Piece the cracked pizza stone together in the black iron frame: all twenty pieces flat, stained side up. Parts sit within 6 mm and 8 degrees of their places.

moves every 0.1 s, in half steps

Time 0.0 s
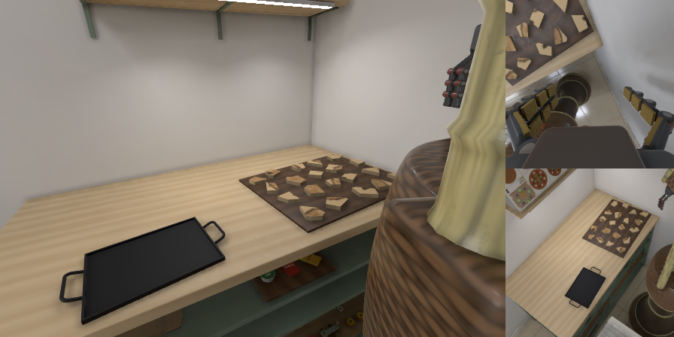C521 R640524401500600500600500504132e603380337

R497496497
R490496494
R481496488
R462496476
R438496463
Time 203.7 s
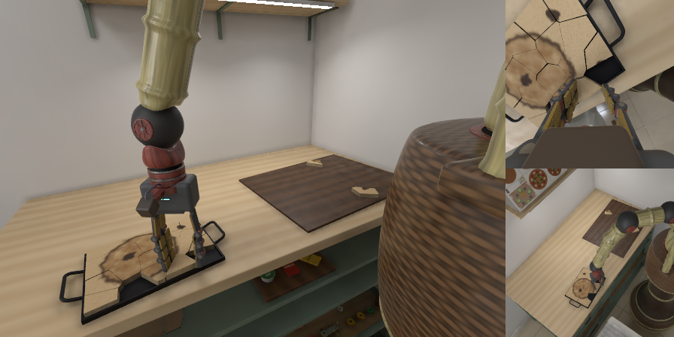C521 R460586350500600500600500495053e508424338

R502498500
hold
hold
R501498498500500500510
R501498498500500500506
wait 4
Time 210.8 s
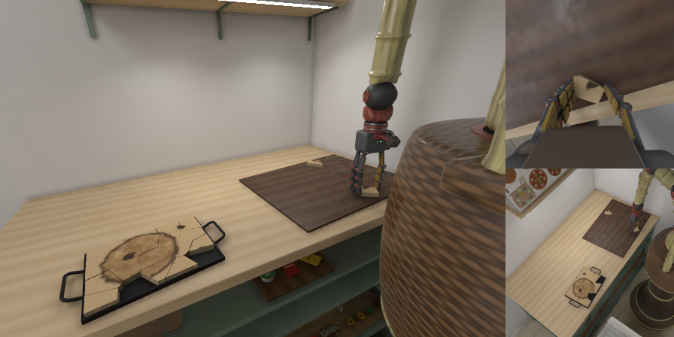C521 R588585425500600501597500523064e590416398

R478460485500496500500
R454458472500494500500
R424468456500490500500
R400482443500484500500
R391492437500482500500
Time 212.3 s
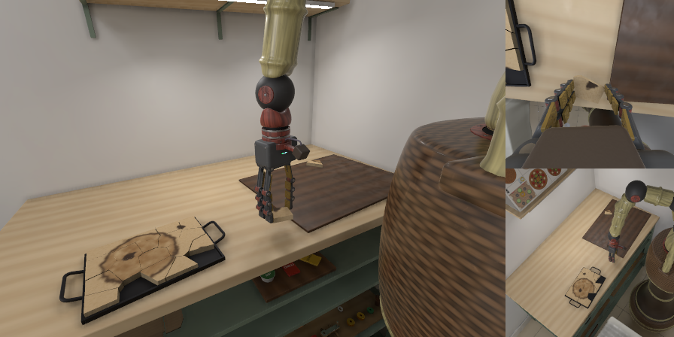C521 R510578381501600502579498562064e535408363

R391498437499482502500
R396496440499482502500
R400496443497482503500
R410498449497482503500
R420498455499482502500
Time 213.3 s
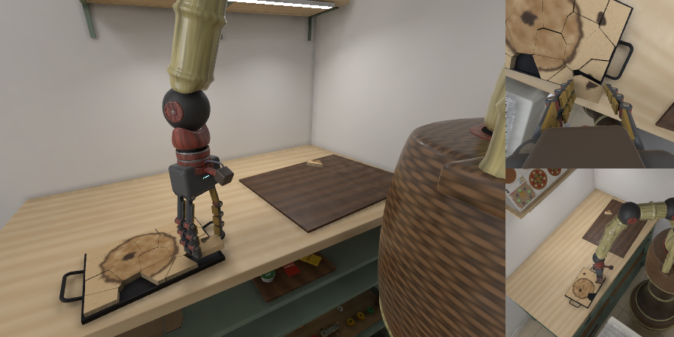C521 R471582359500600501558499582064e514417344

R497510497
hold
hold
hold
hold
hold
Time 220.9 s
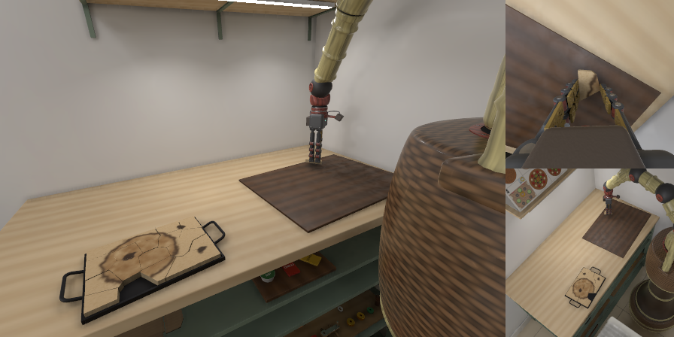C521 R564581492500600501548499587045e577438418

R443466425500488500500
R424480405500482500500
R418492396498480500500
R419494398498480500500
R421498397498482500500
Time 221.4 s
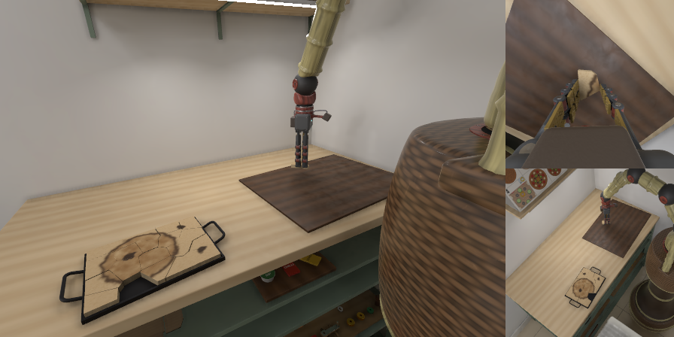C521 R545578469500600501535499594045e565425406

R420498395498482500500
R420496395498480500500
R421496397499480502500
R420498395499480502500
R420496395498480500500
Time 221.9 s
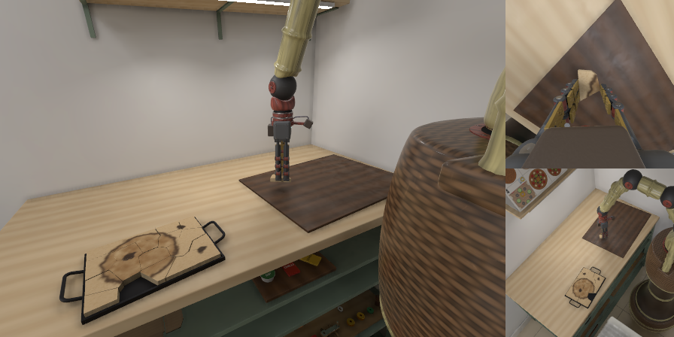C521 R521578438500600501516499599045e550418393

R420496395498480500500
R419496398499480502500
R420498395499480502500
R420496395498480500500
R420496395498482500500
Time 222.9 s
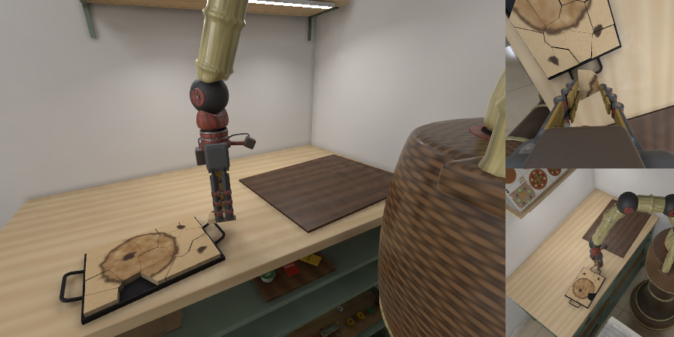C521 R476578382501600502479499598045e521416358

R418496396497480503500
R419496398499480502500
R422496401499480502500
R427498406498482500500
R431496415498482500500
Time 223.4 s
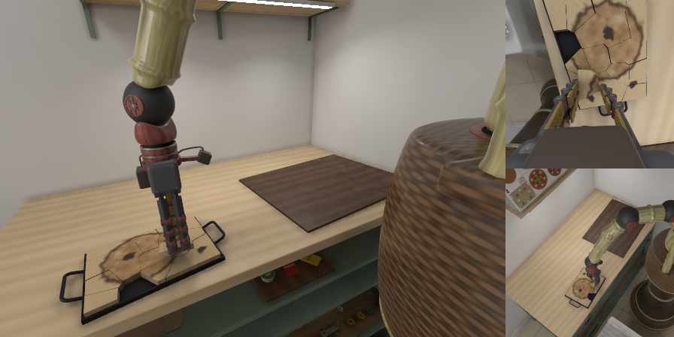C521 R454578355501600501461499592045e510419341

R439498424499480502500
R450500436499480502500
R461504447499482502500
R470510460499486502500
R477514472499490502500
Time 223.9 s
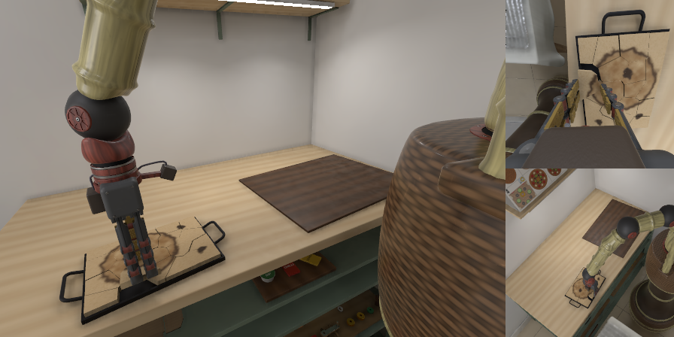C521 R443580341500600501448499585045e504425331

R489514486
R499510494
R501502498500500500500
hold
hold
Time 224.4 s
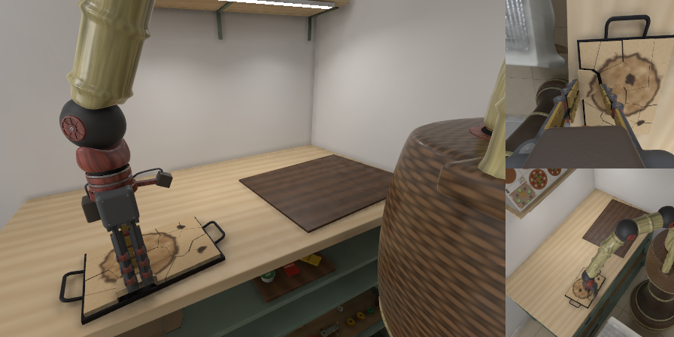C521 R441583339500600500446500584045e503427330

hold
hold
hold
R504496499
hold
hold
R504496499
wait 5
R501498498
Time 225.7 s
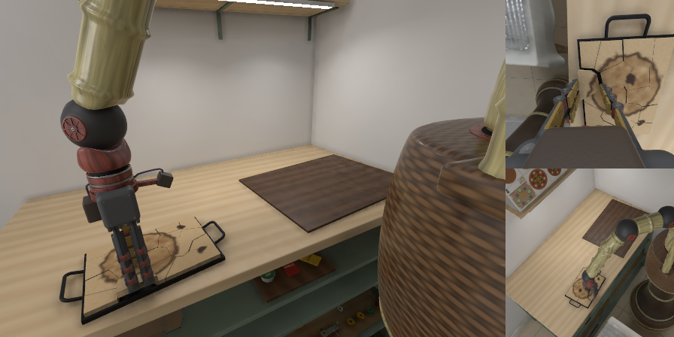C521 R442583339500600500446500584045e503427330

R501502498502498501500
R503506497
R504508499
R499506504
R494502510
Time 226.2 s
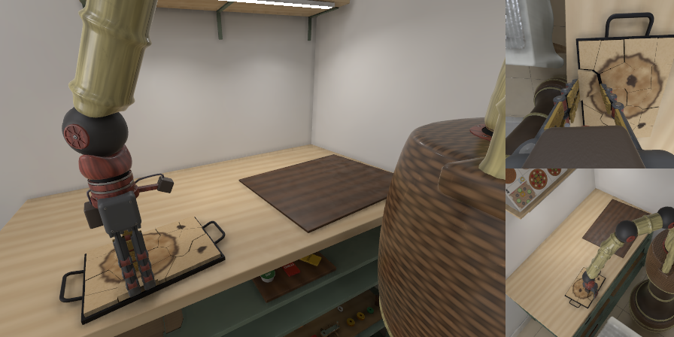C521 R441585340499600501446498584045e502429330

R496502507
R500502502
hold
R503496497
hold
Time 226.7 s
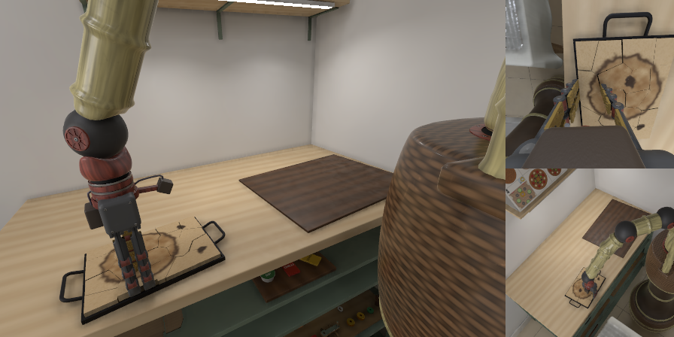C521 R441586341499600501446498584045e501430331

hold
hold
R502496500500500500510
R502496500500500500506
hold
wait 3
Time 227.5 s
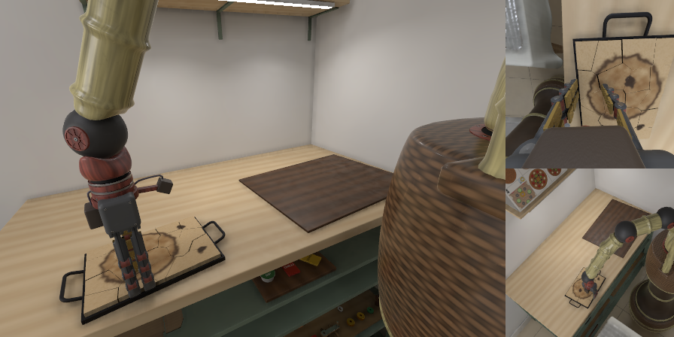C521 R441586341499600501446499584051e501431331

R503488497
R503472497
R502442500
R504406499
R508382498500500500540
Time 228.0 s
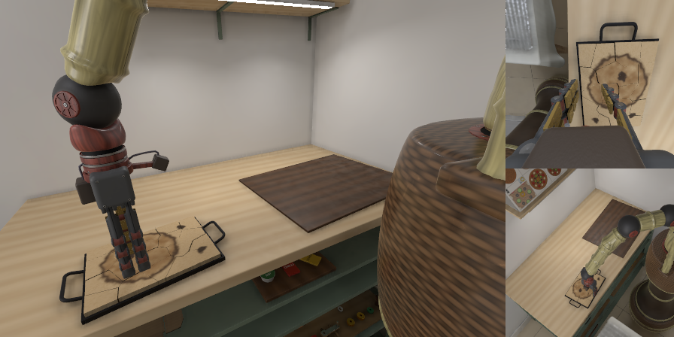C521 R441571341499600501446498584051e505422330

R514376497500500498540
R525392494500500498540
R537416493498500499540
R550446493498500499540
R553474492500500498540
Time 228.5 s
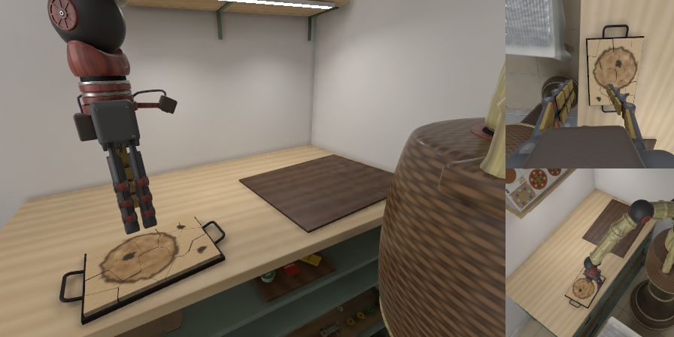C521 R450549339499600500445499584076e519402329

R547494491500500498540
R531498493500500498540
R518498496500500498540
R508496498500500498534
R504496499
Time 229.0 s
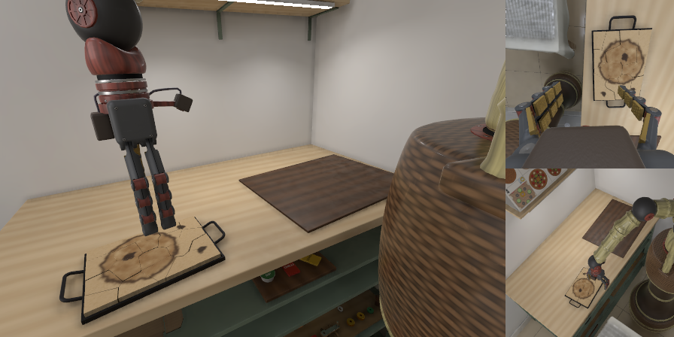C521 R455550338500600500445500584120e522400328

hold
hold
hold
hold
hold
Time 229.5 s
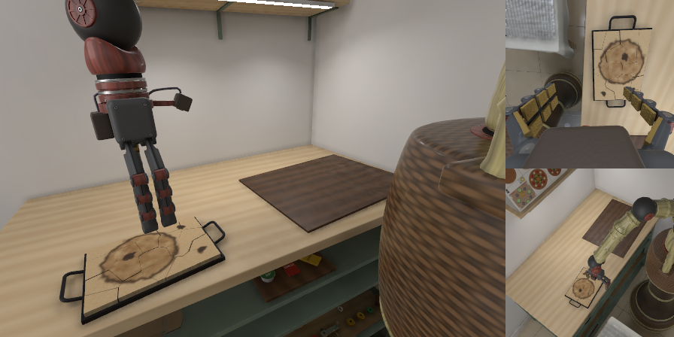C521 R455550338500600500445500584132e522400328

hold
hold
hold
hold
hold
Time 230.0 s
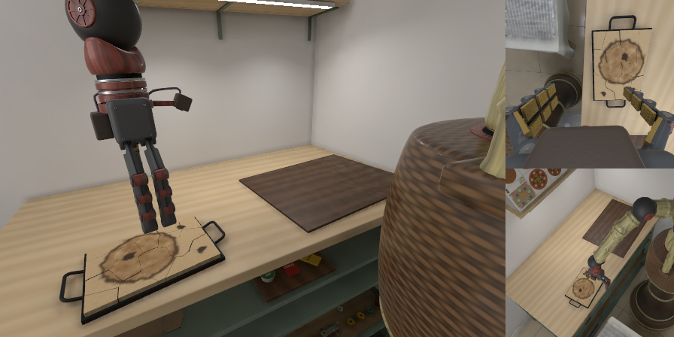C521 R455550338500600500445500584132e522400328

done
